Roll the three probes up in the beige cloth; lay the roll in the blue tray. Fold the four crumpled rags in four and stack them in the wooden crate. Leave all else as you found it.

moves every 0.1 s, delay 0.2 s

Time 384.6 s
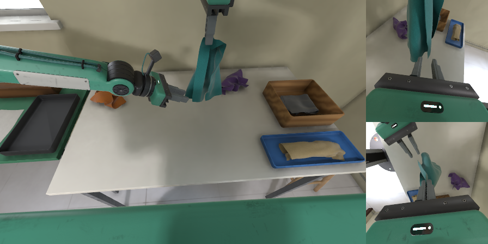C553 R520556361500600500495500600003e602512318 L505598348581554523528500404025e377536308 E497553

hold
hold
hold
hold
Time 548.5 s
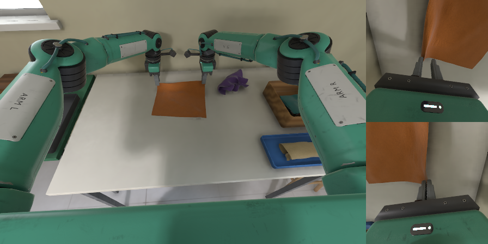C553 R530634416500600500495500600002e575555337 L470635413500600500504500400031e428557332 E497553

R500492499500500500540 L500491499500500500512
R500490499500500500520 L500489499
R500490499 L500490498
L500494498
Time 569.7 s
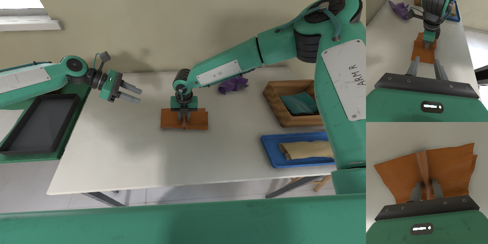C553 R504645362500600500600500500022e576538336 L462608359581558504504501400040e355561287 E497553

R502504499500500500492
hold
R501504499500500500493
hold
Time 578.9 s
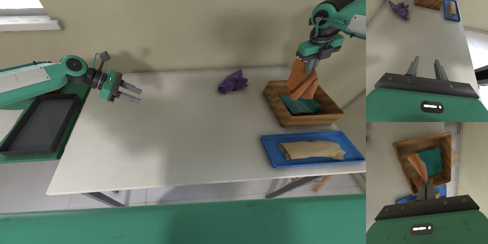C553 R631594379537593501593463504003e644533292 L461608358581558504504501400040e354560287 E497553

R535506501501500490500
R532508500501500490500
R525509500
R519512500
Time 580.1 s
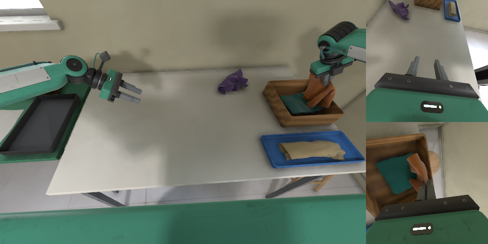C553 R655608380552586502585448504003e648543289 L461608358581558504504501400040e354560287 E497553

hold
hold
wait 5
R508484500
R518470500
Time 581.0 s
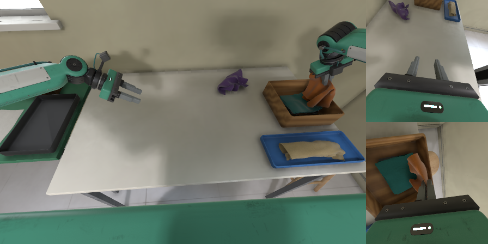C553 R655608380552585502585448504003e648543290 L461608358581558504504501400040e354560287 E497553

R531470500
R541481501
R546494502
R545506502
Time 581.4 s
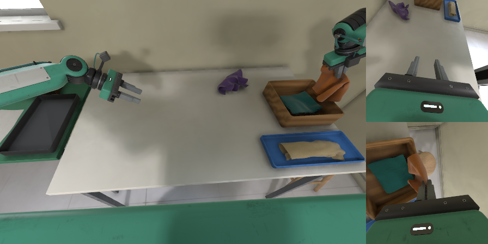C553 R667598381552585502585448504003e649542287 L461608359581558504504501400040e354560287 E497553

R536518501
R523526500
R506529499e498508505
R493528498e498506504
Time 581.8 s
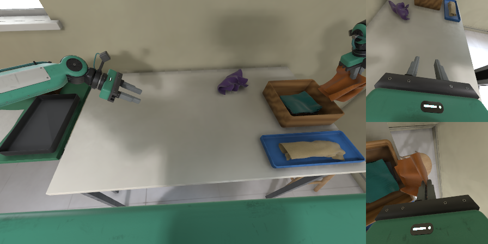C553 R683606381552585502585448504003e649545288 L461608359581558504504501400040e354560287 E497553

R481523498e497503505
R475518497
R471513497
R471511497500500501500
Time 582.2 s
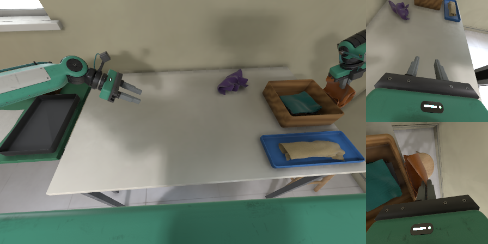C553 R677615381553585502585447504003e649547289 L461608358581558504504500400040e354560287 E497553

R471509497500500502500
R472509497500500503500
R473508498500500505500
R475508498500500505500
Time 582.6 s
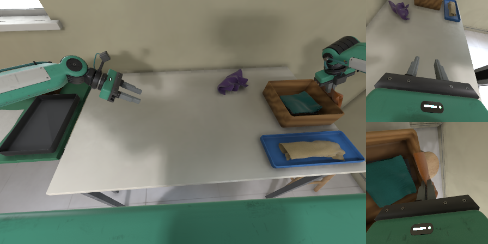C553 R664621380550587502587450504003e648548290 L461608358581558504504501400040e354560287 E497553

R484505498500500503500
R494501498
hold
hold
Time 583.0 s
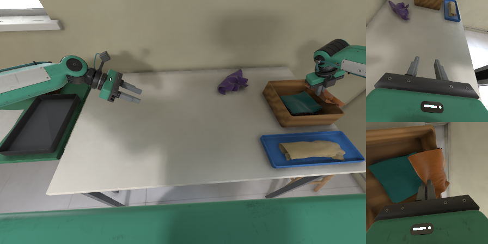C553 R658623380546589502588454504003e648549290 L461608358581558504504501400040e354560287 E497553

hold
hold
R499499500
R498498500
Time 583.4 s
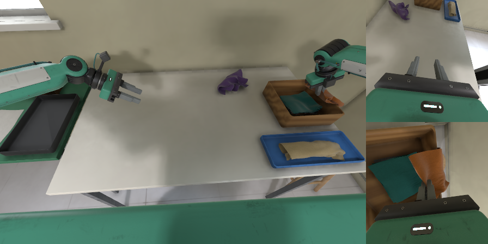C553 R658623380546589502588454504003e648549290 L461608358581558504504501400040e354560287 E497553

hold
hold
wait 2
R490505498500500503500
R480511497500500505500
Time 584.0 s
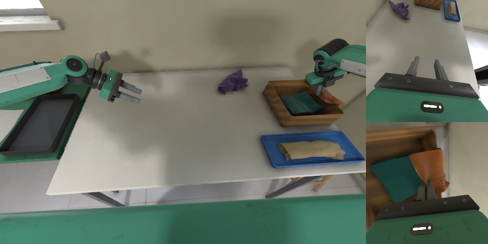C553 R658622380546589502588454504003e648549290 L461608358581558504504501400040e354560287 E497553

R477513498500500505500
R478512499500500505500
R480512498499500506500
R481512497499500506500
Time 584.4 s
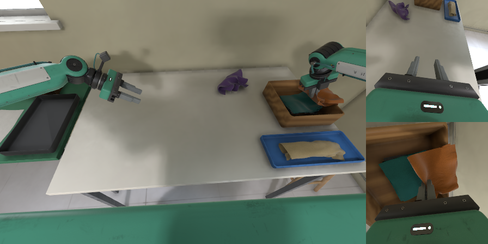C553 R651627380541591502591459504003e647550292 L461608359581558504504501400040e354560287 E497553

R482510497500500506500e496501507
R483509498500500506500
R484506498500500506500
R486505498500500505500
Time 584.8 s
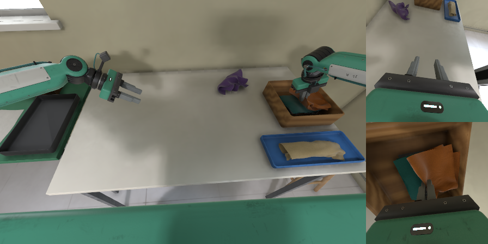C553 R643632380533594502594467504003e647551293 L461608358581558504504501400040e354560287 E497553

R491502499500500503500
hold
hold
hold
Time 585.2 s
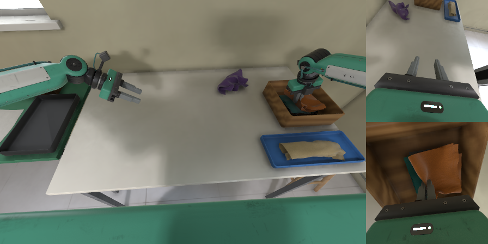C553 R638634380528596501596472505003e646551293 L461607358581558504504501400040e354560287 E497553

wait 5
R496501498500500502500
R492503498500500504510
R489502498500500504500
R489499499500500504517
R489498499500500504500
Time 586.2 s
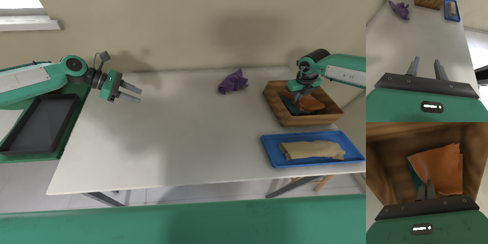C553 R636635379524597501597476504013e646552293 L461607358581558504504501400040e354560287 E497553

R489498498500500503500
R490496498500500503500
R491492498500500504500
R492486499500500505500
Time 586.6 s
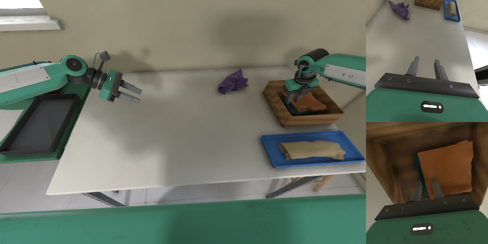C553 R631635379519598501598481505028e647552293 L461607358581558504504500400040e354560287 E497553

R492480499500500506505
R494472499499500508500
R497466498499500509507
R497461497500500508500
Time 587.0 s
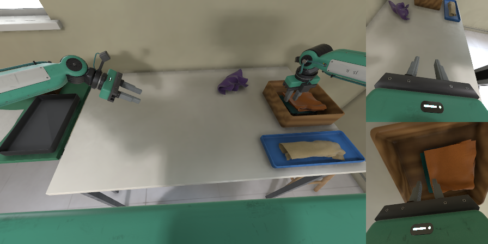C553 R628629379512599501599488505033e648551291 L461607358581558504504500400040e354560287 E497553

R496462495500500507500
R497475495e501492497
R498490497
hold
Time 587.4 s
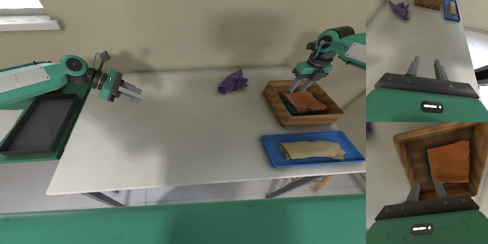C553 R627613378500600501600500505040e650548288 L461608359581558504504501400040e354561287 E497553

hold
hold
hold
R490499507500493500500
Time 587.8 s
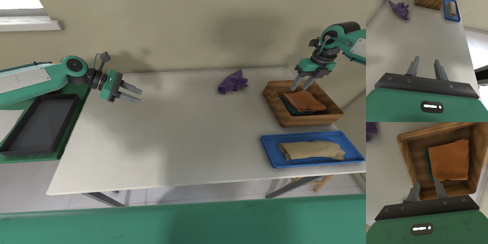C553 R627613378500600500600500505040e650548288 L461608358581558504504500400040e354561287 E497553

R480499514500485500497
R474499518500481500500
R474499517500481500500
R475499516500482500500
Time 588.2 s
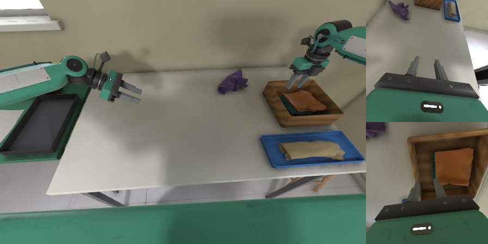C553 R620613383500600500598500522037e646547294 L461608359581558504504500400040e354561287 E497553

R475499516500482500500
R476500516500482500500
R476502516501482500497
R477505516501483501500
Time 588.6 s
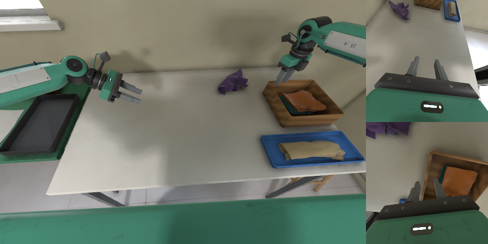C553 R610614390500600499588500547037e639547303 L461608358581558504504501400040e354561287 E497553

R478508516500483501500
R479510516500484500500
R480511516501484500500e478505522
R480512516501484500500e478506520
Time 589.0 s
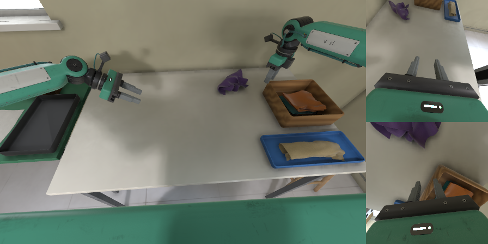C553 R601617398500600499574501568034e632549311 L461608358581558504504501400040e354561287 E497553

R481512515501484500500e477507521
R480512515500484500500
R480512515500484500497
R480511516501484500500
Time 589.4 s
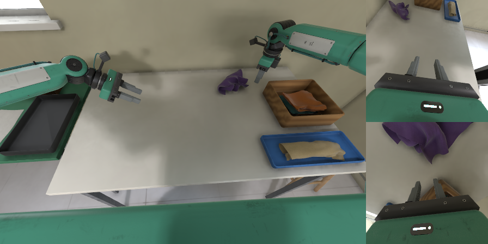C553 R592622405500600500555500583034e623551318 L461608358581558504504501400040e354560287 E497553

R482511515501485500500
R488507508500491500500
hold
hold
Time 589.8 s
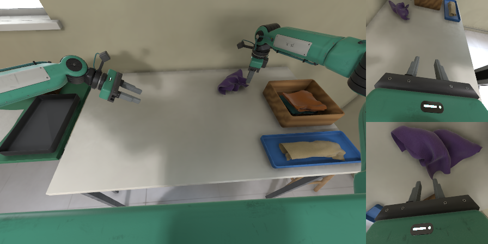C553 R585627411500600500538500593031e615554324 L461608358581558504504500400040e355560287 E497553

hold
hold
hold
R502505500506494499500
R503510500511488497500
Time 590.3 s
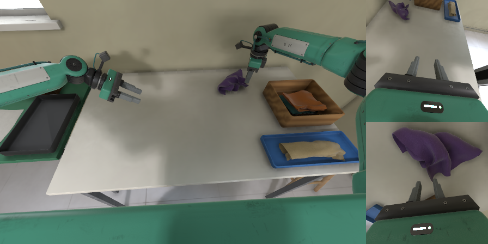C553 R585627411500600500538500593031e615554324 L461608358581558504504501400040e355560287 E497553

R505512500513486496500
R503512501513488497500
R502516502508492498500
R501520503
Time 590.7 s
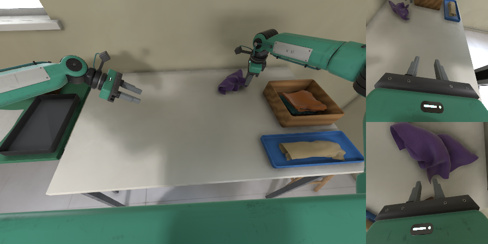C553 R586632412503598517521483596031e622555319 L461608358581558504504501400040e354560287 E497553

R500521504
R501520503
R501511501
hold
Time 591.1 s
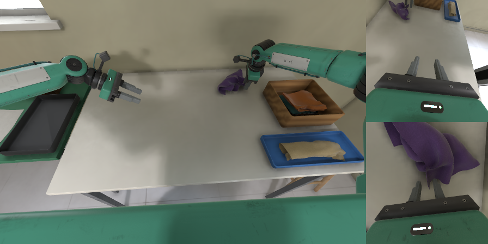C553 R587641413504598519518481597031e620560320 L461608358581558504504500400040e355560287 E497553

hold
hold
R500499499
R500499499500500500469
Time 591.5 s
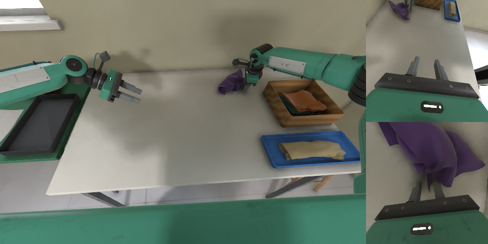C553 R587642413504598519518480596031e620560321 L461608358581558504504501400040e355560287 E497553

hold
hold
hold
hold
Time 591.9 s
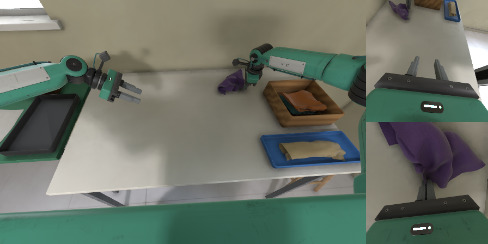C553 R587642413504598519518480596002e620560321 L461608358581558504504501400040e355560287 E497553

hold
R496484495499499500500
R492468491497498501500
R490460490497498501500
R490461489496498500500e499480499
R489462489496498500500
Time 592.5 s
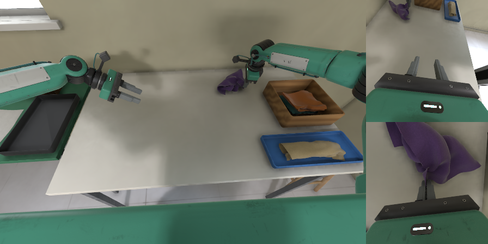C553 R584632411502599517516483597002e622556319 L461608358581558504504501400040e355560287 E497553

R487462488496498500500
R484463484496498501500
R482463482496497501500
R480463480496497500500
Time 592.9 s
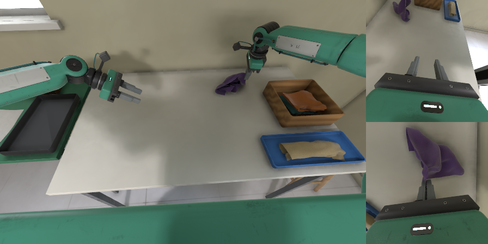C553 R579616406502599511513488598002e622547318 L461608358581558504504500400040e355560287 E497553

R478463479497497500500
R477464478497497500500
R478464478496497500500
R478464478496497501500e493482501
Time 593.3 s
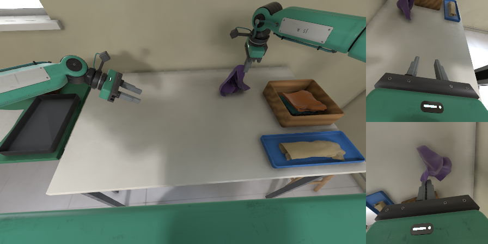C553 R569601398501600507509493599002e622540317 L461608358581558504504500400040e355560287 E497553

R478465478496498501500
R478465478496498500500
R477467478497497500500
R476470478498497500500
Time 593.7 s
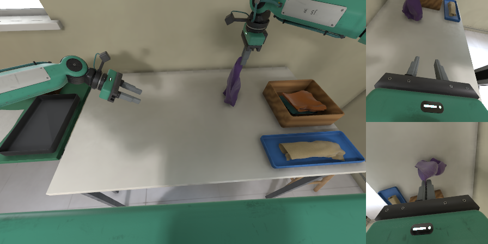C553 R561588390500600502506498600002e620533317 L461608358581558504504501400040e355561287 E497553

R476473478499498500500
R477475479499498500500
R476476479500498501500
R476477479500497501500e489486501
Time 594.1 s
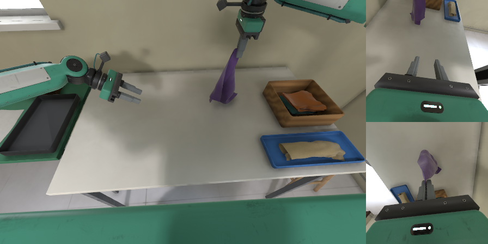C553 R550575380500600500502500600002e617527317 L461608358581558504504500400040e355561287 E497553

R476477479
R476477479500498500500
R475477479500498500500
R477479479499498500500
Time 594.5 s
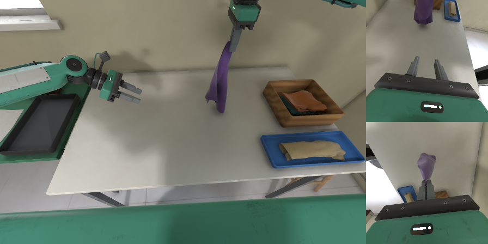C553 R539565372500600500498500600002e613521316 L461607358581558504504501400040e355560287 E497553

R478481480499498500500
R481485482500498500500
R483489484
R484493485
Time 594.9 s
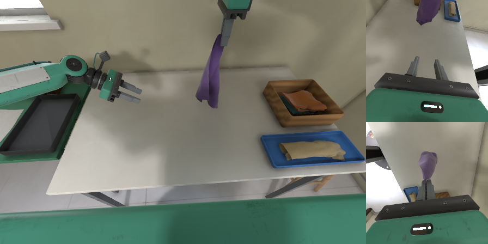C553 R530557365500600500496500600002e609516317 L462608358581558504504501400040e355560287 E497553

R485495486
R486495487e491493501
R487495487
R492497491
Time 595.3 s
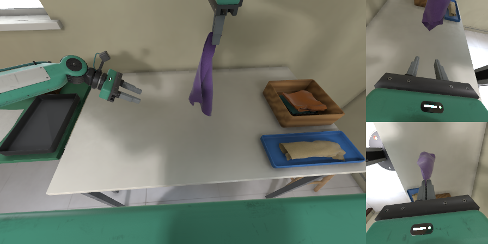C553 R523555359500600500495500600002e605513317 L462608358581558504504500400040e355560287 E497553

hold
hold
hold
hold
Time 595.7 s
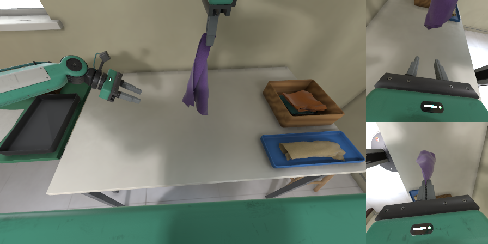C553 R520554357500600500495500600002e604512318 L462608358581558504504500400040e355560287 E497553

hold
hold
R502500498
hold
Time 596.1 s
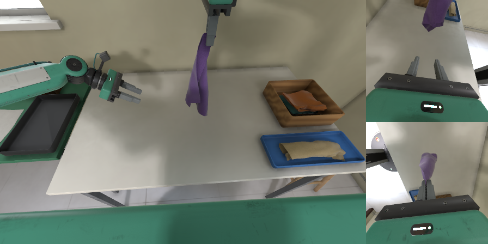C553 R520554357500600500495500600002e604512318 L462608358581558504504501400040e355560287 E497553

hold
R501499499
hold
hold
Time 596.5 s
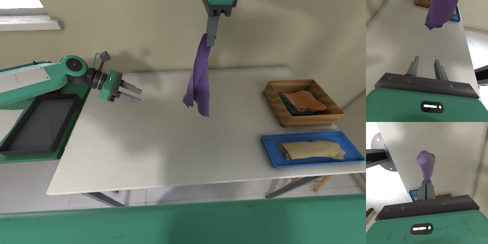C553 R520554356500600500495500600002e604512317 L462608358581558504504501400040e355560287 E497553

hold
hold
hold
hold
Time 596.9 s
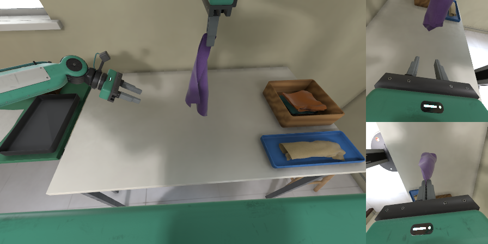C553 R520554356500600500495500600002e604512317 L462608358581558504504501400040e355560287 E497553

hold
hold
hold
hold
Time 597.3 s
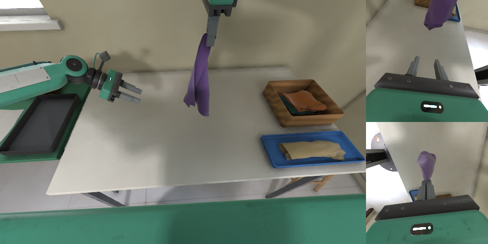C553 R520554356500600500495500600002e604512317 L462608358581558504504501400040e355560287 E497553

hold
hold
hold
hold
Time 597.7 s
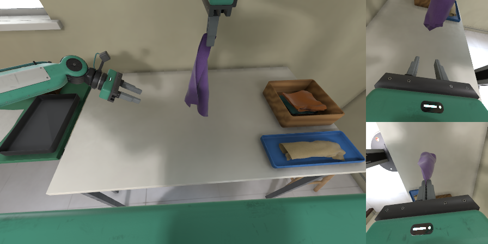C553 R520554356500600500495500600002e604512317 L462608358581558504504501400040e355560287 E497553

hold
hold
hold
hold
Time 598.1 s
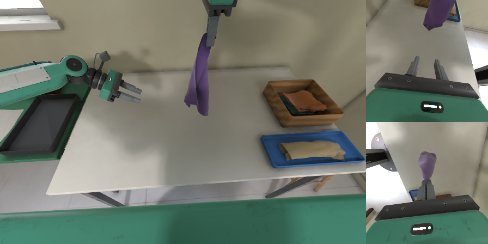C553 R520554356500600500495500600002e604512317 L462608358581558504504501400040e355560287 E497553

hold
hold
hold
hold
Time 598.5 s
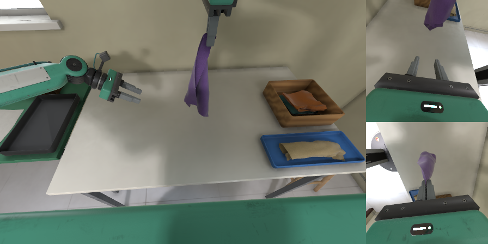C553 R520554356500600500495500600002e604512317 L462608358581558504504501400040e355560287 E497553

hold
hold
hold
hold
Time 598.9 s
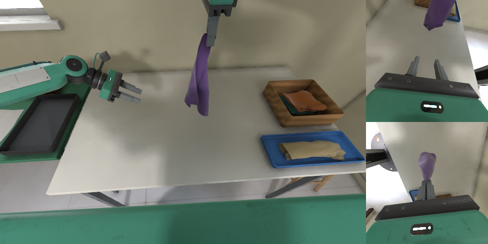C553 R520554356500600500495500600002e604512317 L462608358581558504504501400040e355560287 E497553

hold
hold
hold
hold
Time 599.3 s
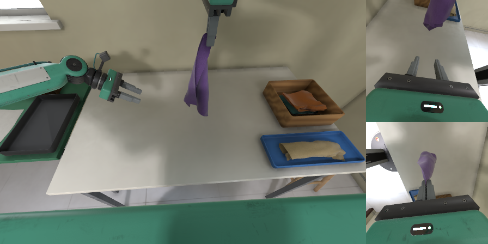C553 R520554356500600500495500600002e604512317 L462608358581558504504501400040e355560287 E497553

hold
hold
hold
hold
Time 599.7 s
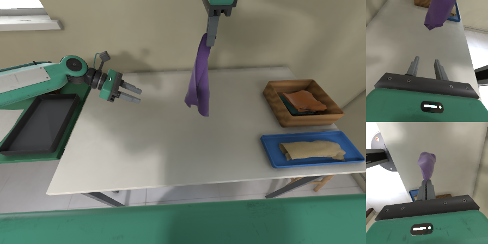C553 R520554356500600500495500600002e604512317 L462608358581558504504501400040e355560287 E497553

hold
hold
hold
hold
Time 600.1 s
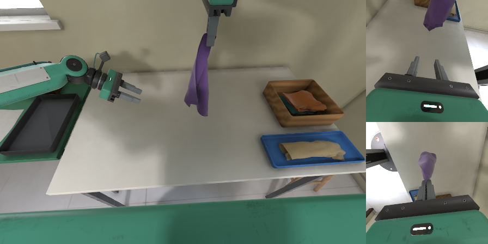C553 R520554356500600500495500600002e604512317 L462608358581558504504501400040e355560287 E497553

hold
hold
hold
hold
hold
